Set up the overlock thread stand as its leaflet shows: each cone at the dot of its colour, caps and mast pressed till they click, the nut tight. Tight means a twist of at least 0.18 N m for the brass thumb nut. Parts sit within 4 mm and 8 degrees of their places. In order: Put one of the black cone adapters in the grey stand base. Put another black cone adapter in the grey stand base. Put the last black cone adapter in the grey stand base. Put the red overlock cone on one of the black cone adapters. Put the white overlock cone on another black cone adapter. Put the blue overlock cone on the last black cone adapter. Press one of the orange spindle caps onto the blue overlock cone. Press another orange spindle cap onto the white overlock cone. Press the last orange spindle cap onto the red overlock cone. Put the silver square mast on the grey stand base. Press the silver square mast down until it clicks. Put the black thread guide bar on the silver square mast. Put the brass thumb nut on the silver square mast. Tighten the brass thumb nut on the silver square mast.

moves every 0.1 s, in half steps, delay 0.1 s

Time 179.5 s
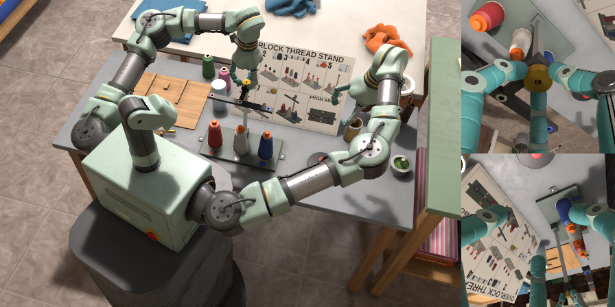C554 R585756479473596512409478466067t500459647i536521647m464521647e579715406 L509758512500600500561500579022t500519646i517490646m484491647e440709516

L497498499500640500500
L497496499500642500500i494504498m509505496e501492495
L496496498500642500500
L497496499499642498500
L497496499499640498500
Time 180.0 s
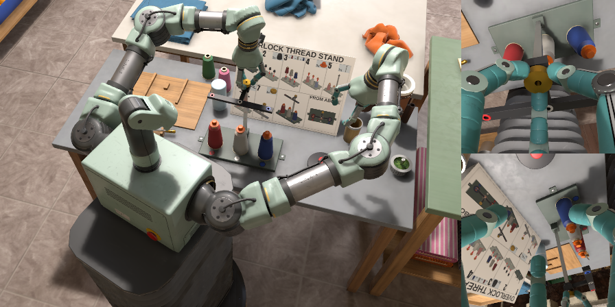C554 R586756479473596512409478466067t500459647i536521647m464521647e579715406 L509758512499600500599501489022t500519646i517492646m482491647e439705515

L497496499499640498500
L496496498502640499500
L496498498500640500500
L497496499500642500500
L497496499500642500500i494502497m510504495
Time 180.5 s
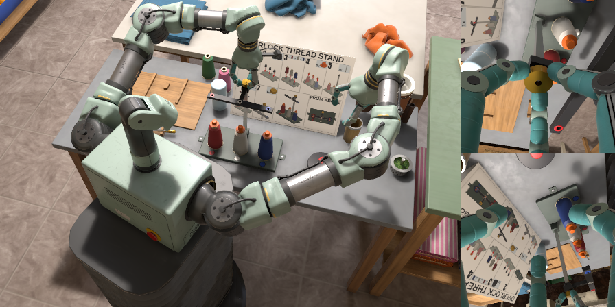C554 R586756479473596512409478466067t500459647i536521647m464521647e579715406 L510758512500600500542500409022t500519646i517492646m482492647e439702514

L497496499500638500500
L497496499500616500500
L496496500500590500500
L497496499499554498500
hold
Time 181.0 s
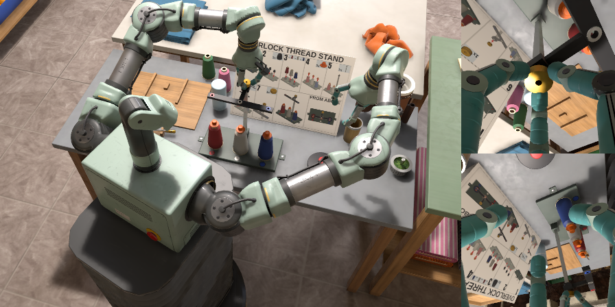C554 R586756479473596512409478466067t500459647i536521647m464521647e579715406 L510758512500600500453500411022t500519646i516492646m482492647e439700513

hold
hold
L497496499500500500500
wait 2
L496494500500496500500t500495498i495501498m508502497
L496492500500490500500t500498499i498500499m503501499
L496492500500476500500t500501500i501500500m499500500
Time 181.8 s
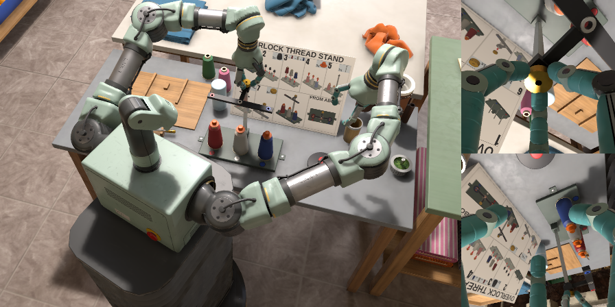C554 R586756479473596512409478466067t500459647i536521647m464521647e579715406 L509758512500600500444500417022t500519646i517492646m482492647e438700513

L496494500500458500500t500502500i502499500m498499500
L496496500500426500500t500503500i502498500m497499500e507512503
L497498499500396500500i502498500m497499500
L497498499500376500500
L496498498500368500500t500501500i501499500m499498500
